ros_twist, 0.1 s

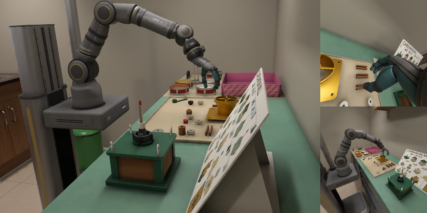R 598 -23 967, 7 6 -100, 77 -63 2, 36, tips 12 15 105, 20 63 105, 5 64 106. Base. Camera 707 -1046 1203, -28 92 -29, 96 27 -6

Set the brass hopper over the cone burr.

twist: {linear: {x: 0.079, y: 0.202, z: -0.070}, angular: {x: -0.14, y: 0.07, z: -0.01}}
gripper: {position: 0.037}
thumb: {thumb_x: 0.000, thumb_y: 0.000, thumb_z: 0.000}
index: {index_x: 0.000, index_y: 0.000, index_z: 0.000}
middle: {middle_x: 0.000, middle_y: 0.000, middle_z: 0.000}
cmd_vel: {linear: {x: 0.000, y: 0.000}, angular: {z: 0.00}}
